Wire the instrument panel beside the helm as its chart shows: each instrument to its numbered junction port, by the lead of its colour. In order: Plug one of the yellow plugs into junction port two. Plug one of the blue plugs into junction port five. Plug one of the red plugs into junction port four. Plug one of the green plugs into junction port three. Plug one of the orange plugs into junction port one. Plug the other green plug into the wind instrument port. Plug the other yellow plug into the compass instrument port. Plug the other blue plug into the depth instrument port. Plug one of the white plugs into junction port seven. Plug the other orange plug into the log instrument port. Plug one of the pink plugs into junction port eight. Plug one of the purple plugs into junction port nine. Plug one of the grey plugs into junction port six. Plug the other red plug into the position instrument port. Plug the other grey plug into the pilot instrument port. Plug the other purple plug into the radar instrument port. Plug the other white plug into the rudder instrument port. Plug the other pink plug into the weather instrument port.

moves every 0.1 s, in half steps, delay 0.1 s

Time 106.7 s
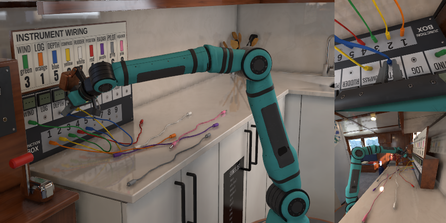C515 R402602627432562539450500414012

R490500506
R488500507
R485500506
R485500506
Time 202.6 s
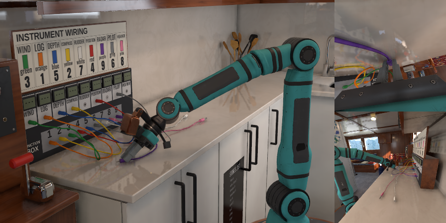C515 R456638599433565463548500412012

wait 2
R506484497
R510466499
R512440502
R512424507
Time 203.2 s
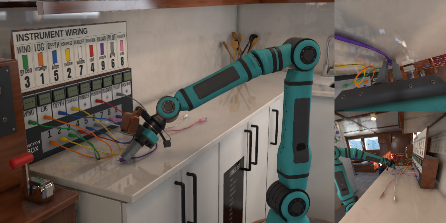C515 R457636599433565464548500412012

R508412527
R503408549
R497414580500504500500
R494422599500512500500
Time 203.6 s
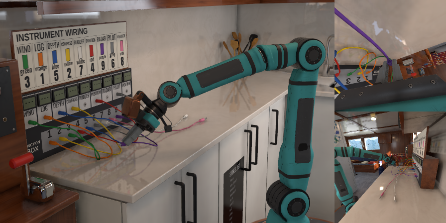C515 R458622603433565464548500412012

R491436609500524500500
R491448610502536501500
R492458607502546501500
R492464605502550501500
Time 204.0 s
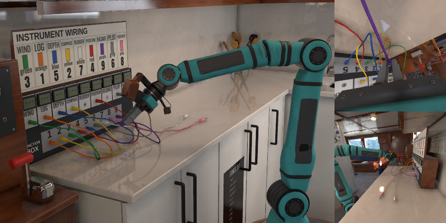C515 R456610622430565471538499407012

R492468603502550501500
R489470602502550500500
R491470602502550500500
R490470602502550500500
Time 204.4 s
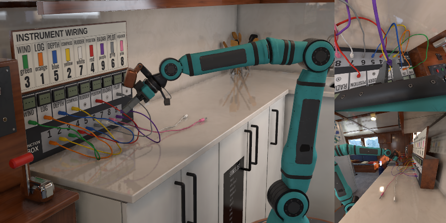C515 R454603641424565492510499400012

R492470602502550500500
R491470601502550500500
R493474602502550500500
R490478604504548501500
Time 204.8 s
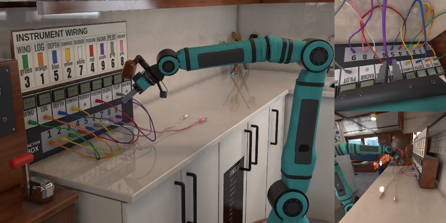C515 R452598659425565514480499402012

R482492607502544501500
R471506604503538501500
R460526583502526499500
R453536557
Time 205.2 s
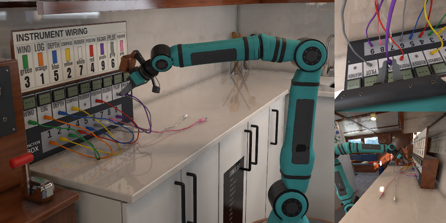C515 R449596678432565534455500411012

R455536534
R464526521501502502500
R479512512
R492504502
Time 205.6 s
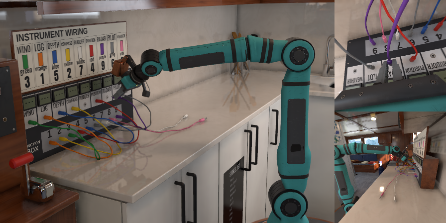C515 R441601686434565538450500413012

hold
hold
hold
R497502499
R495502503
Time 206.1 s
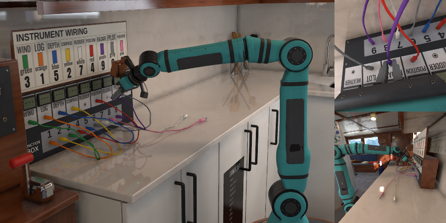C515 R440602687434564539450500414012

R491502505
R491500505
R490500503
R490500503
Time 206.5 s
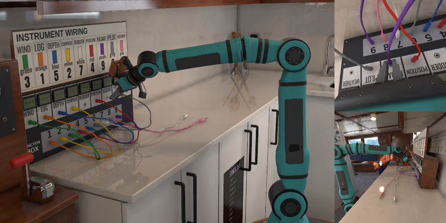C515 R438602688434564539450500414012

R491500505
R491498505
R489500504
R487500505
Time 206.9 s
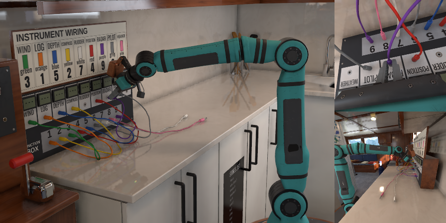C515 R436602689434565539450500414012

R487500505
R487500505
hold
hold
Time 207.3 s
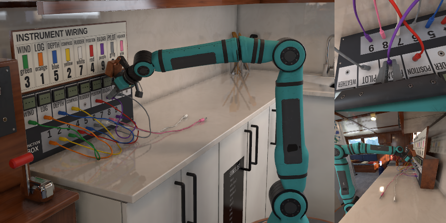C515 R434602690434565539449500414012

hold
hold
R499500498
R502500496501500502515
R502500496501500502511
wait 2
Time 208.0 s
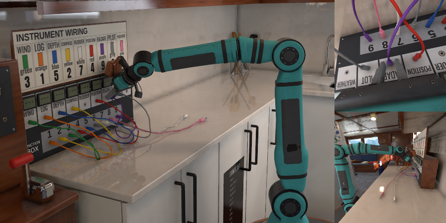C515 R434602691434565539449500414027

hold
hold
R503500498500500500506
hold
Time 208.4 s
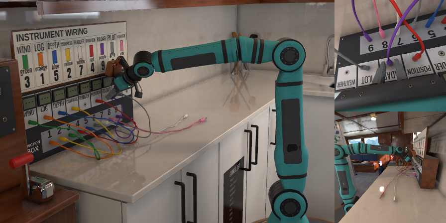C515 R434602690434564539449500414023

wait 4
R511490491
R524478486
R546464480
R562458480500506500500
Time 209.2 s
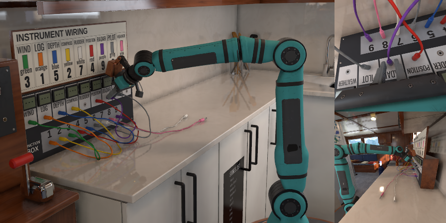C515 R436601690434564539449500414023

R577462489500518500500
R584470501500530500500
R581486515500540500500
R573496524500546500500
